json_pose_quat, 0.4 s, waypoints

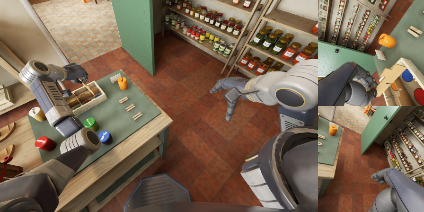R 329 -274 1049, 0 0 -100, 100 0 0, 96, tips 15 -12 123, 21 106 124, 4 106 125, -13 107 122, -28 104 102. L 670 294 921, 39 23 -89, -59 80 -5, 0, tips 15 -40 124, 24 -53 125, 6 -53 125, -10 -41 57, -21 -40 54. Base. Camera 104 -14 1429, 55 -10 -83, -18 -98 0
{"right": {"position": [0.329, -0.274, 1.049], "rotation": [0.001, -0.708, -0.707, 0.000], "gripper": 0.096, "thumb": [0.015, -0.012, 0.123], "index": [0.021, 0.106, 0.124], "middle": [0.004, 0.106, 0.125], "ring": [-0.013, 0.107, 0.122], "little": [-0.028, 0.104, 0.102]}, "left": {"position": [0.670, 0.294, 0.921], "rotation": [0.229, -0.310, 0.922, 0.049], "gripper": 0.000, "thumb": [0.015, -0.040, 0.124], "index": [0.024, -0.053, 0.125], "middle": [0.006, -0.053, 0.125], "ring": [-0.010, -0.041, 0.057], "little": [-0.021, -0.040, 0.054]}, "base": [0.000, 0.000, 0.000]}

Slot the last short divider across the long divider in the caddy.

{"left": {"position": [0.679, 0.306, 0.907], "rotation": [0.234, -0.244, 0.940, 0.040], "thumb": [0.016, -0.050, 0.121], "index": [0.022, -0.047, 0.123], "middle": [0.005, -0.048, 0.122], "little": [-0.020, -0.040, 0.055]}, "base": [0.000, 0.000, -0.001]}
